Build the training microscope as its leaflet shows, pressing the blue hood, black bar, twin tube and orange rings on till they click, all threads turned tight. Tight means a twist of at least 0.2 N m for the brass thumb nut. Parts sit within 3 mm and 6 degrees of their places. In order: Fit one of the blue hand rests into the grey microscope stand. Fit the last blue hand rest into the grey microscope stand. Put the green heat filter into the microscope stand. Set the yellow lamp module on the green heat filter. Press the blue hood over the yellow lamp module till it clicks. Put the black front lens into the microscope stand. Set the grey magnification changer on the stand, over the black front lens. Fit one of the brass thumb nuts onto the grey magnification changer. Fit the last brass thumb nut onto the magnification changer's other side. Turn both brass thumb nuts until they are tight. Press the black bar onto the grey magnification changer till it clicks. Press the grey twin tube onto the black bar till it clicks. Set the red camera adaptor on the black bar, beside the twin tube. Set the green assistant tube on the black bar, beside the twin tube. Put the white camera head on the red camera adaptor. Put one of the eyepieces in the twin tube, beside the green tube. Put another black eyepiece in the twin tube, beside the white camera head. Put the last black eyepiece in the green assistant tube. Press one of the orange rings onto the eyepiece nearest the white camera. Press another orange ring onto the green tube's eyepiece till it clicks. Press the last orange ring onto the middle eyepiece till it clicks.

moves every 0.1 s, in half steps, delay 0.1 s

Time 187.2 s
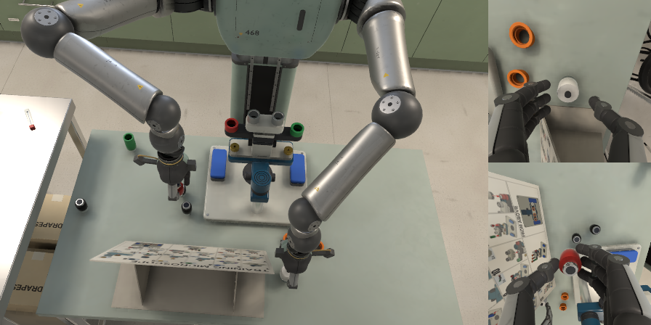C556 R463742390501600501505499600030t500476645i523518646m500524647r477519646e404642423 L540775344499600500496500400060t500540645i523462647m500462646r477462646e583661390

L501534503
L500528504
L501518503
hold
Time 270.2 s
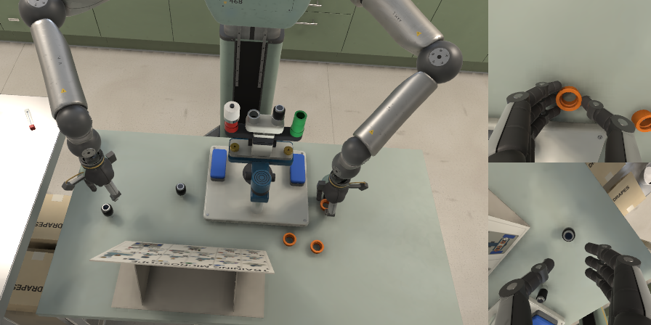C556 R410762396500600500430500571049t500466645i523532646m500533646r477532646e387658458 L575786401498600500496500400036t500526645i523479646m500473647r477479646e620664435

R491512487500530500500
R491514487500530500500
R492516489500530500500
R495518493499530502500
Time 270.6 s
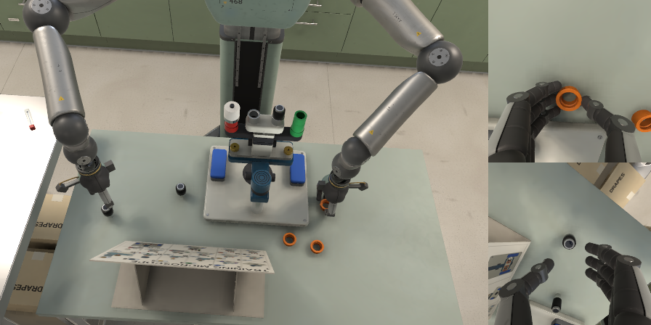C556 R407765393500600500448500586049t500466645i523532646m500533646r477532646e389660456 L575786401498600500496500400036t500526645i523479646m500473647r477479646e620664435

R497516496499526502500
R498516499500522500500
R500516500500516500500
R499518502500510500500
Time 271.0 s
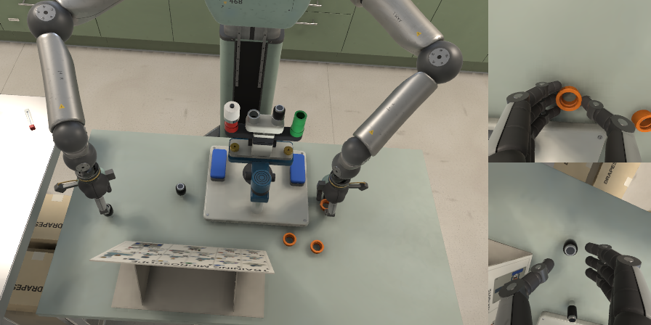C556 R406770392500600500465500594049t500466645i523532646m500533646r477532646e390663455 L575786401498600500496500400036t500526645i523479646m500473647r477479646e620664435

R501514503
R502506501
hold
hold
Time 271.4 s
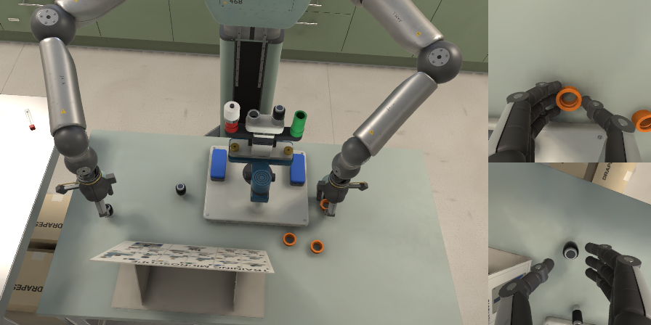C556 R406772392500600500468500595049t500466645i523532646m500533646r477532646e391664454 L575786401498600500496500400036t500526645i523479646m500473647r477479646e620664435

hold
R499514502
R497532501500502500500
R499538502
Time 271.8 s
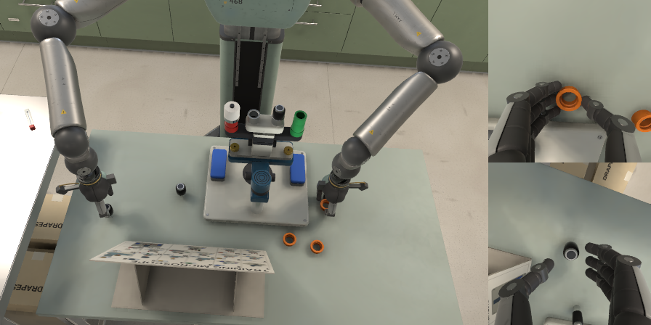C556 R406775392500600501468499595049t500466645i523533646m500533646r477532646e392666454 L575786401498600500496500400036t500526645i523479646m500473647r477479646e620664435

R499534502
R501526503
R501518503
hold
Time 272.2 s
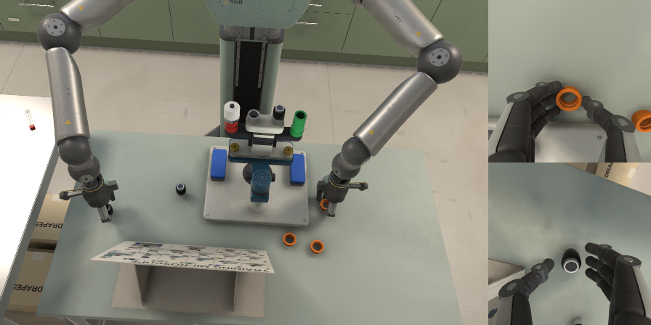C556 R406782392500600501469499595049t500466645i523533646m500533646r477532646e394670453 L575786401498600500496500400036t500526645i523479646m500473647r477479646e620664435

hold
Rt500501500i500499500m500498500r500499500
Rt500505500i500495500m500495500r500495500
Rt500508500i500492500m500492500r500492500
Rt500511500i500489500m500490500r500489500
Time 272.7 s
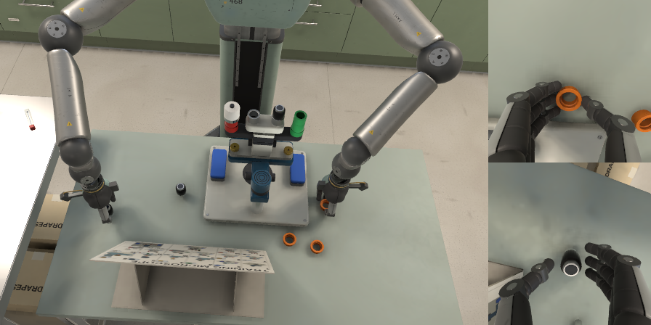C556 R406783392500600501469499595044t500468645i523530646m500530647r477530646e394670453 L575786401498600500496500400036t500526645i523479646m500473647r477479646e620664435

Rt500501500i500499500m500499500r500500501
Rt500504499i500498500m500498500r500498500
Rt500506498i500497499m500497499r500497499
Rt500506499r500496499
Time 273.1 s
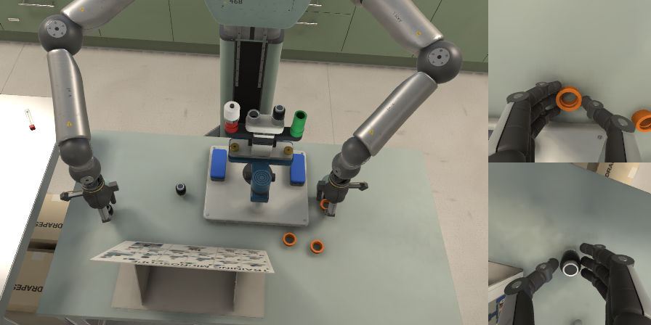C556 R406783392500600501469499595033t500474644i523524646m500525647r477525647e394670453 L575786401498600500496500400036t500526645i523479646m500473647r477479646e620664435

hold
Ri500499500m500497500
Ri500499500m500496499r500499500
Rt500503499
Rr500499500
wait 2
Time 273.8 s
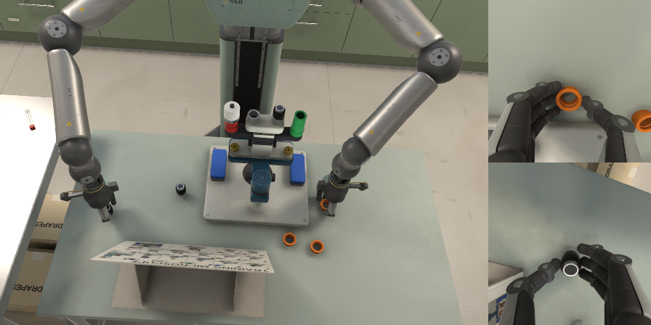C556 R406783392500600501469499595028t500478644i523521646m500524646r477521646e394670453 L575786401498600500496500400036t500526645i523479646m500473647r477479646e620664435

R503470504
R509438504500502500500
R520414510500506500500
R532406516500506500500
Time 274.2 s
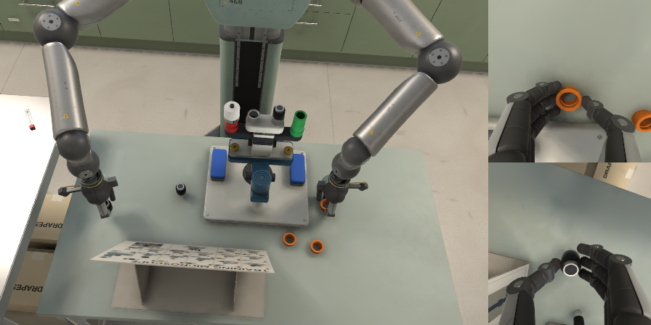C556 R408772392500600500471500596028t500478644i523520646m500524646r477520646e390665455 L575786401498600500496500400036t500526645i523479646m500473647r477479646e620664435

R545404517500506500500
R555408520500506500500e494458499
R560412523501508498500e499446493
R561416525501508498500e507434490 Le496500498
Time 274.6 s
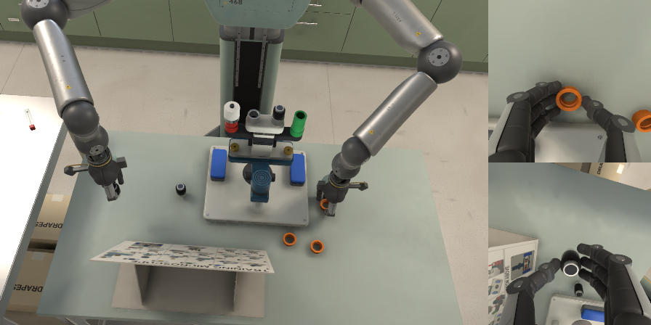C556 R419751396500600500476500597028t500478644i523520646m500524646r477520646e387654458 L575786401498600500496500400036t500526645i523479646m500473647r477479646e620664436

R566418525500506500500t500503500e516424486
R569422527502506501500e522426482
R571420528502508501500m500496499e526424484
R573422529500508500500i500499500m500495499r500499500e532422484
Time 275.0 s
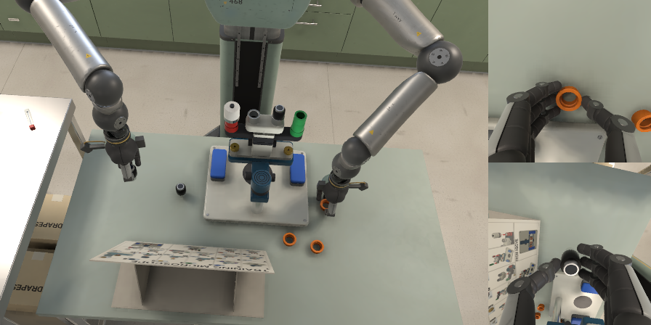C556 R434734401500600499481501598028t500478644i523520646m500524646r477520646e390637455 L575786401498600500496500400036t500526645i523479646m500473647r477479646e620664436

R573428529501506498500t500503499e530436488
R575430530501506498500e538438485
R578430531502506501500i500499500r500499500e541440484
R579432530502506501500e546436487
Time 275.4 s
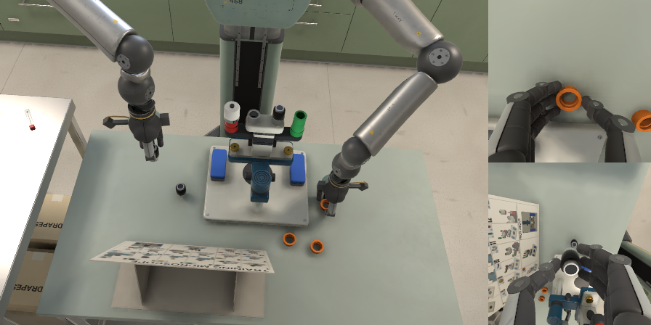C556 R451718408500600499486501599028t500478644i523520646m500523646r477519646e397623453 L575786401498600500496500400036t500526645i523479646m500473647r477479646e620664435

R581434530501508498500e547442490
R580436532501508498500e550442493
R580438532501506498500e556440494
R584438532500506500500e557448492
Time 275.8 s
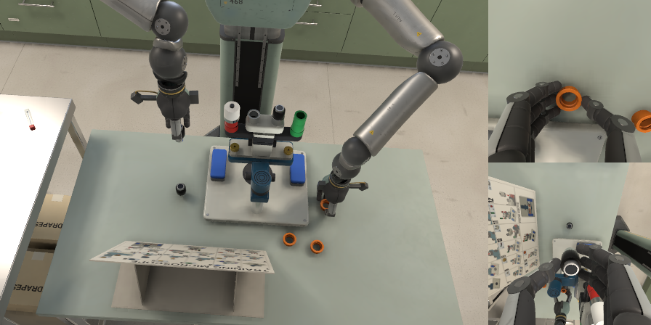C556 R469704414500600500492500600028t500478644i523519646m500523646r477519646e408609452 L575786401498600500496500400036t500526645i523479646m500473647r477479646e620664436

R585442535500506500500e557462488
R585446535501508498500e556468490
R588450534501508498500
R588456534500506500500
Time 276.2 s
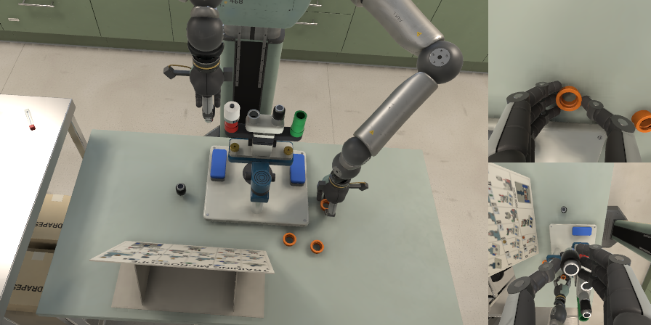C556 R488692421500600499497501600028t500478644i523519646m500523646r477519646e421601450 L576786401498600500496500400036t500526645i523479646m500473647r477479646e620664435

R592464536500506500500
R591478538501506498500
R580504532501506498500
R563530526501506498500e560510478
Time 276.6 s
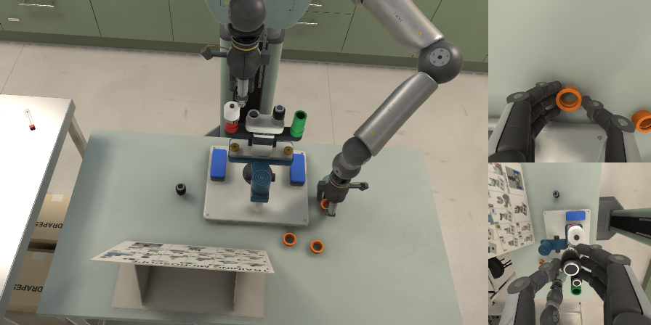C556 R508688428499600499502501600028t500478644i523519646m500523646r477519646e437598446 L576786401498600500496500400036t500526645i523479646m500473647r477479646e620664435

R537548516
R512552508498502499500
R498536504498502499500
R496514503
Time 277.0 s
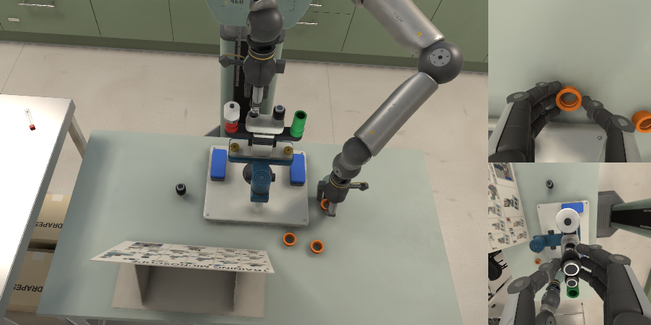C556 R513698430499600499505501600028t500478644i523519646m500523646r477519646e443602442 L576787401498600500496500400036t500526645i523479646m500473647r477479646e620664435

hold
hold
hold
hold
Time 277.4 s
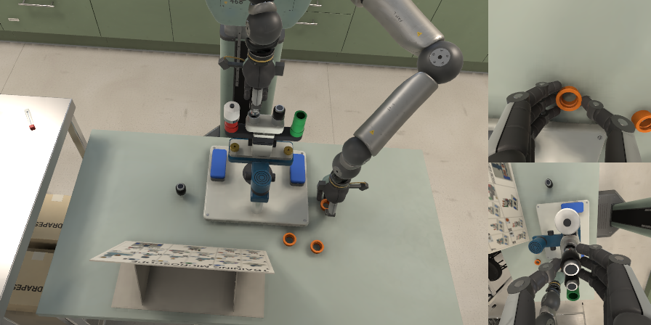C556 R513699430500600499505501600028t500478644i523519646m500523646r477519646e443602441 L576786401498600500496500400036t500526645i523479646m500473647r477479646e620664436

hold
R495500502
R495500502
hold
hold
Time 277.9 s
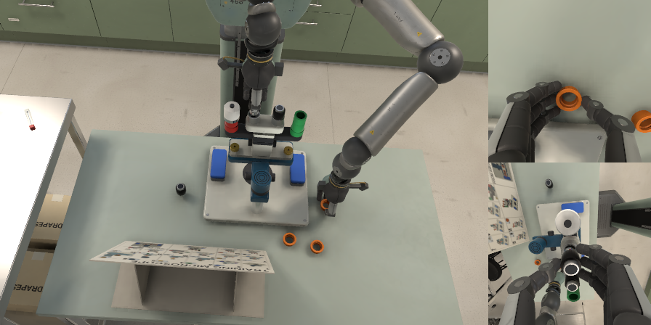C556 R512699430500600499505501600028t500478644i523519646m500523646r477519646e443602441 L576786401498600500496500400036t500526645i523479646m500473647r477479646e620664436

R496500500506500496500
R495502497512500495500
R495506497507500495500
R497508501
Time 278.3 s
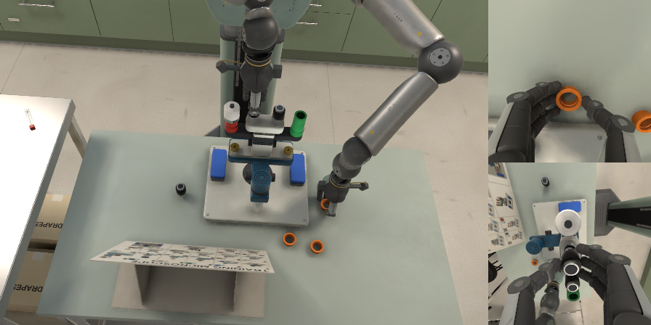C556 R512700429503600504504495600028t500478644i523519646m500523646r477519646e440605440 L576786401498600500496500400036t500526645i523479646m500473647r477479646e620664436

R500508504
R500508504
R498508504
R496506503
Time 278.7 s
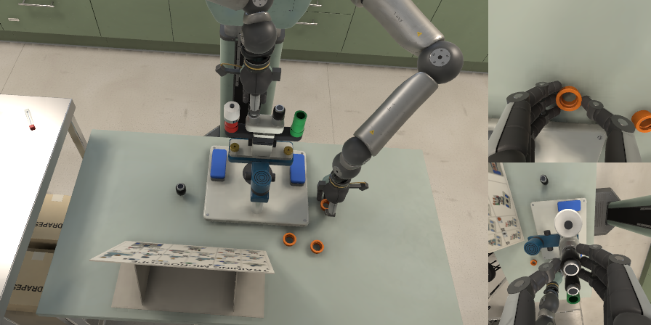C556 R512702429503600504504495600028t500478644i523519646m500523646r477519646e440606440 L576786401498600500496500400036t500526645i523479646m500473647r477479646e620664436

R496504503
hold
R499500502
hold
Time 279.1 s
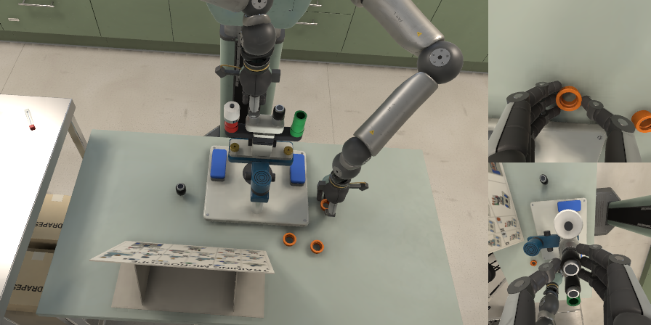C556 R512703429503600504504496600028t500478644i523519646m500524646r477519646e440606439 L576786401498600500496500400036t500526645i523479646m500473647r477479646e620664436

hold
hold
R496510503
R496520503m500496500
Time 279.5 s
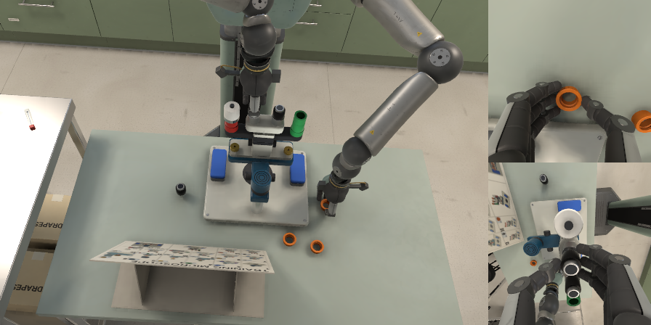C556 R512704429503600504504496600028t500478644i523519646m500524646r477519646e440607439 L576786401498600500496500400036t500526645i523479646m500473647r477479646e620664436

R498516504t500501500m500499500
R499504502500500500500t500499500m500500499
Ri500501500m500500499r500501500
Rt500498500i500502500m500501500r500502500
Rm500501500
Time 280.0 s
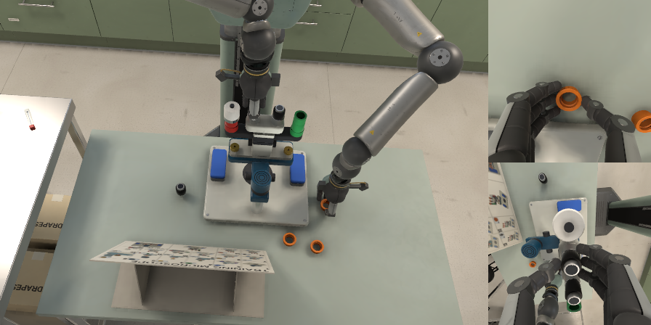C556 R512706429503600505504495600031t500477644i523520646m500525646r477520646e441608438 L576786401498600500496500400036t500526645i523479646m500473647r477479646e620664436

Rt500497500i500504500m500503500r500504500
Rt500493500i500508500m500506500r500508500
Rt500492500i500509500m500506500r500509500
Ri500507501m500504500r500507501
Rm500501500
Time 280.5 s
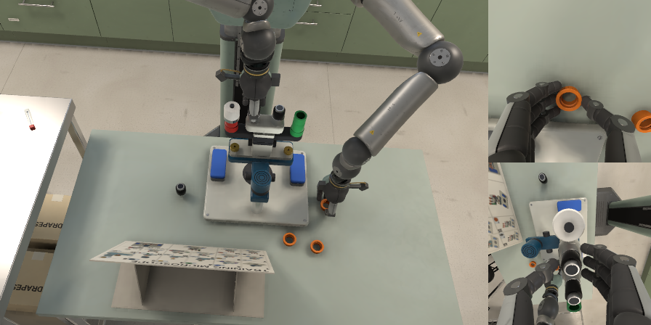C556 R512706429503600505504495600043t500471645i523528646m500531646r477528646e441608438 L576786401498600500496500400036t500526645i523479646m500473647r477479646e620664436

Rt500498500
R498494504t500497500i500502500m500501500r500502500
R498470504i500503500m500502500r500503500
R493444501
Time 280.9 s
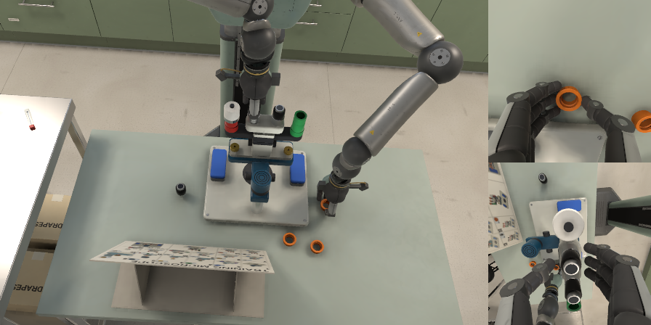C556 R512703429503600505504495600047t500467644i523532646m500532646r477532647e440607439 L576787401498600500496500400036t500526645i523479646m500473647r477479646e620664436

R474432494
R451436487e459466534
R425464477499500502500
R404492469
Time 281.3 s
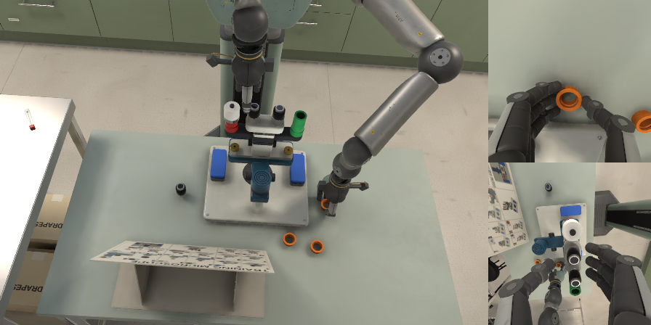C556 R502691426503600504504496600049t500466644i523533646m500533646r477533647e431600446 L576786401498600500496500400036t500526645i523479646m500473647r477479646e620664435

R400522467
R405542467497500501500
R414560471
R423572476e455538500
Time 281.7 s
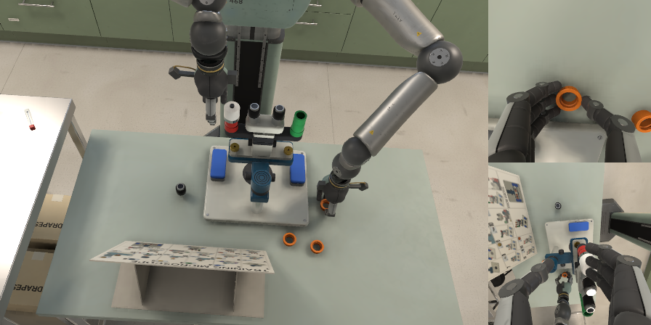C556 R482700418503600503505497600049t500466644i523533646m500533646r477533647e416607448 L575786401498600500496500400036t500526645i523479646m500473647r477479646e620664436

R433582478
R442588483496500503500
R450594484
R458596486
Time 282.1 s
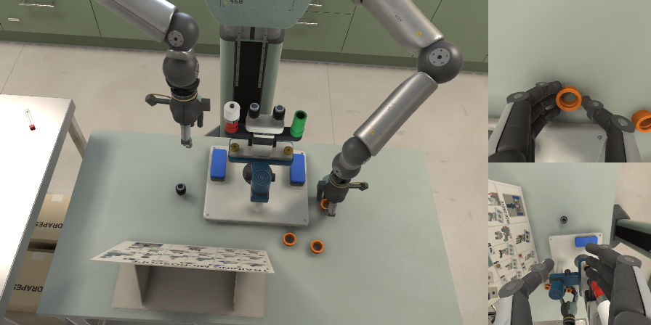C556 R468720414501600503504497600049t500466644i523533646m500533646r477533647e408617447 L575786401498600500496500400036t500526645i523479646m500473647r477479646e620664436

R465600490497500501500e494554479
R472602493e502552479
R478606494497500501500e502562477
R482606496497500501500e497584479
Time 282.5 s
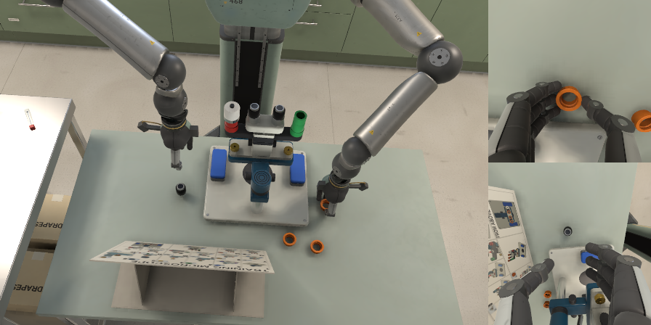C556 R462743412501600502504498600049t500466644i523533646m500533646r477533647e408630442 L575786401498600500496500400036t500526645i523479646m500473647r477479646e620664436

R487606496e493600483
R490606497497502501500e497598488
R495592502e508574488
R499578502497500501500
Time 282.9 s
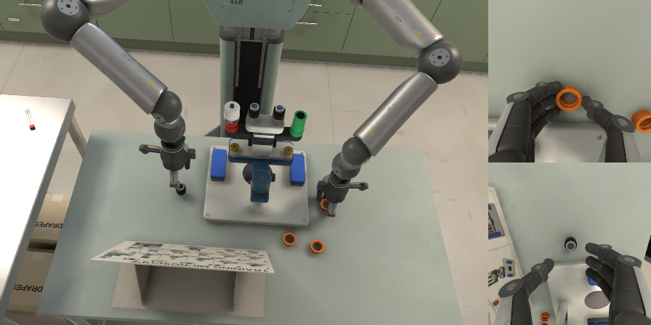C556 R460766411500600501505499600049t500466644i523533646m500533646r477533647e407650439 L575786401498600500496500400036t500526645i523479646m500473647r477479646e620665436

R500544500
R501516503e503520499
Re496514503
hold
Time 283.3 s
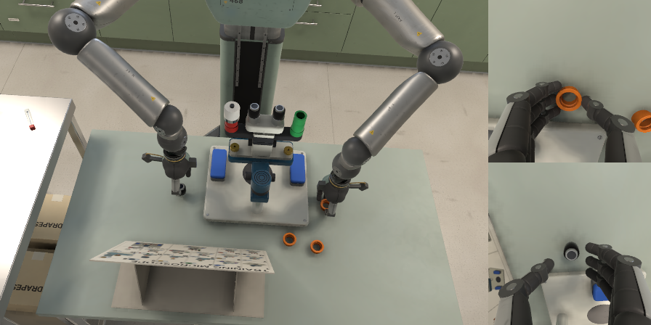C556 R460772411500600500505500600049t500466644i523533646m500533646r477533647e408655439 L575786401498600500496500400036t500526645i523479646m500473647r477479646e620664435

R499498502
hold
hold
hold
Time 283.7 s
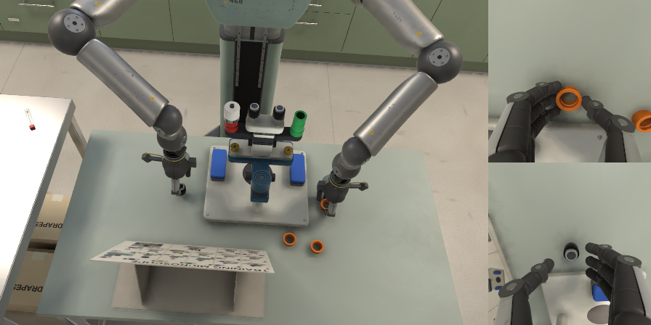C556 R460772411500600500505500600049t500466644i523533646m500533646r477533647e408655439 L575786401498600500496500400036t500526645i523479646m500473647r477479646e620664436

R501498503
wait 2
R501516503501500498500
R501532503
R501536503
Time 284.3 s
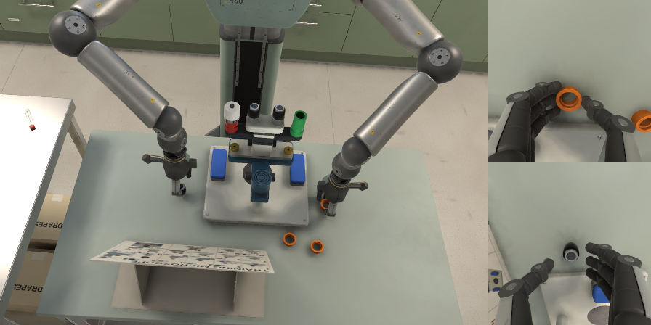C556 R460776411500600501505499600049t500466644i523533646m500533646r477533647e408657439 L575786401498600500496500400036t500526645i523479646m500473647r477479646e620664436

R501534503
R499528502
R499518502
R499508502
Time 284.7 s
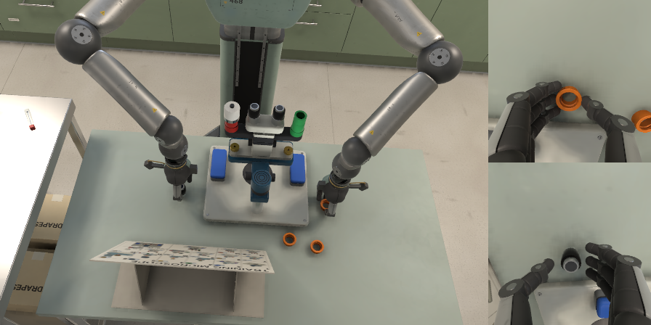C556 R460782411500600501505499600049t500466644i523533646m500533646r477533647e410661438 L575786401498600500496500400036t500526645i523479646m500473647r477479646e620664436

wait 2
Rt500501500i500498500m500499500r500498500
Rt500505500i500495500m500495500r500495500
Rt500508500i500492500m500492500r500491500
Rt500511500i500490500m500489500r500489500
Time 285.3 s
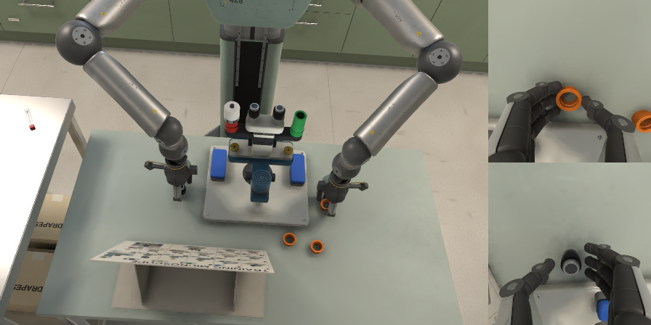C556 R460782411501600501505499600042t500470645i523529647m500529646r477528647e410662438 L575786401498600500496500400036t500526645i523479646m500473647r477479646e620664436

Rt500502500i500499500m500499500r500499500
Rt500504500i500498500m500498500r500498500
Rt500505499i500497499m500497499r500497499
hold
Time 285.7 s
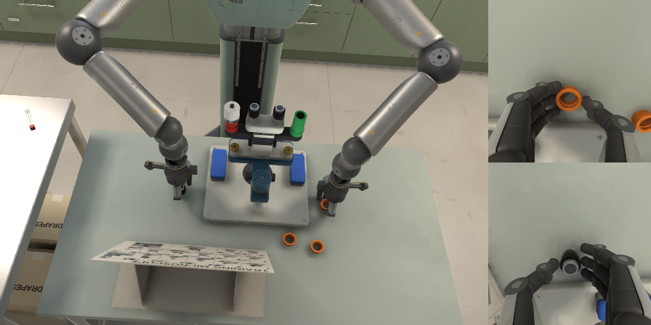C556 R460782411501600501505499600031t500476644i523524646m500524646r477523647e410662438 L575786401498600500496500400036t500526645i523479646m500473647r477479646e620664436

hold
Rt500503499i500498500m500497500r500498500
Rm500496500
hold
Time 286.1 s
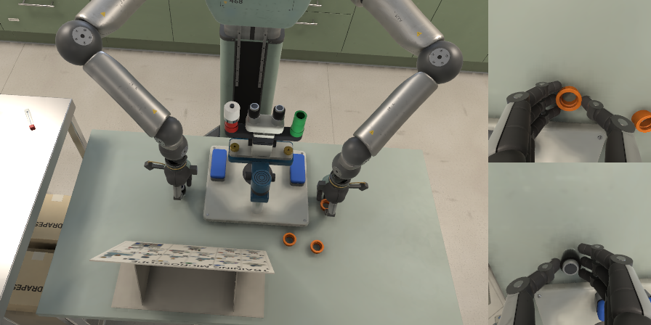C556 R460782411501600501505499600029t500477644i523521646m500524647r477520646e410662438 L575786401498600500496500400036t500526645i523479646m500473647r477479646e620664436

Rt500503500i500499500r500499500
hold
Ri500499500m500495499r500499500
R499494502t500504499i500499500r500499500
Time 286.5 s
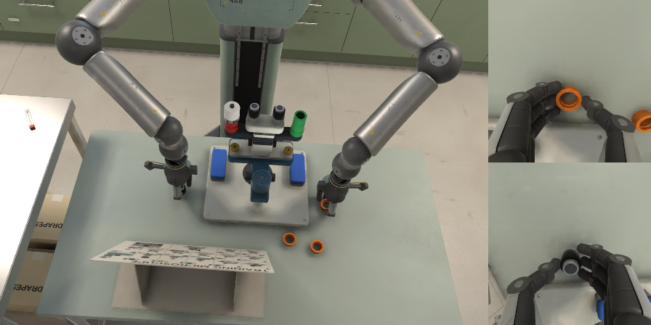C556 R460782411501600501505499600029t500478644i523520646m500524647r477519646e410662438 L575786401498600500496500400036t500526645i523479646m500473647r477479646e620664436

R501468503i500499500r500499500
R504438500i500499500r500499500e494460499
R512414493m500494499e500448496
R524400487e504444495
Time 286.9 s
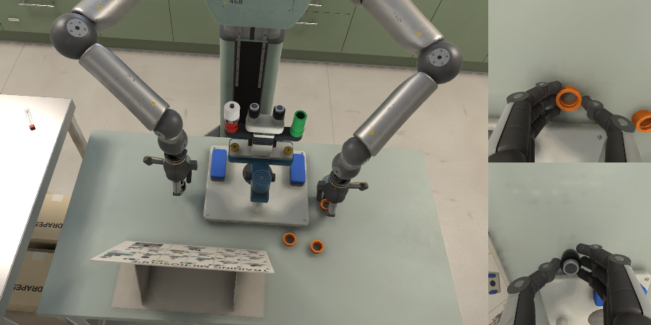C556 R461771410501600500505500600028t500478644i523519646m500524647r477518646e408654439 L575786401498600500496500400036t500526645i523479646m500473647r477479646e620664436

R535396484e515442492
R545400482e528444487
R552404481
R558406482
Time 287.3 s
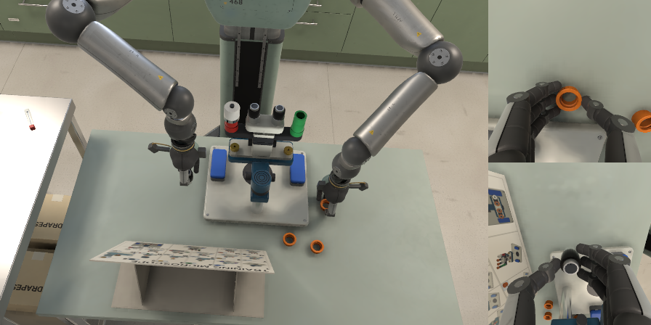C556 R470749406501600500505500600028t500478644i523519646m500524647r477518646e413642437 L575786401498600500496500400036t500526645i523479646m500473647r477479646e620665436

R562408486
R567412490e554450484
R571416497e566436488
R574418498e569438491
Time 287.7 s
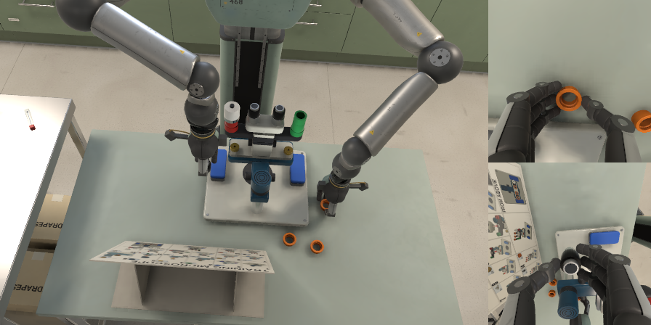C556 R485729403500600500505500600028t500478644i523519646m500524647r477518646e424629434 L575786401498600500496500400036t500526645i523479646m500473647r477479646e620664436

R575422505e570438498
R578422509e573436505
R577424515e571448506
R581426522e571448510
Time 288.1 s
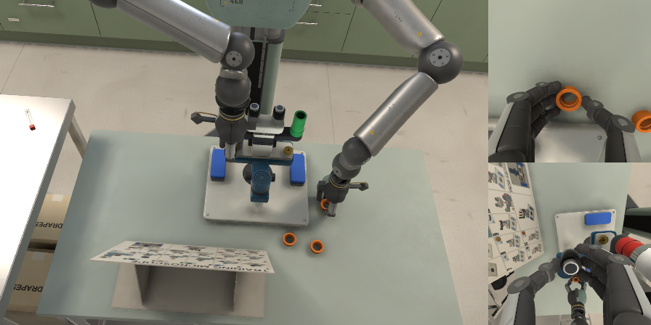C556 R502712404500600500505500600028t500478644i523519646m500524647r477518646e439616434 L576786401498600500496500400036t500526645i523479646m500473647r477479646e620664436

R580432528e573448515
R581434535e572456517
R580438541e567466517
R580444546e571460528
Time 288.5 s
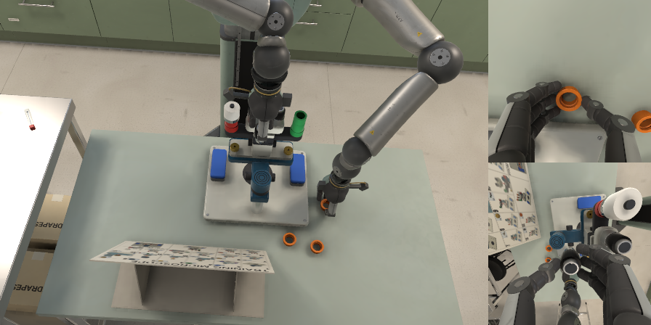C556 R521698411500600500505500600028t500478644i523519646m500524647r477518646e454605438 L576786401498600500496500400036t500526645i523479646m500473647r477479646e620664436

R578450554502500501500e572462531
R578458560e568476524
R572476562
R562498559
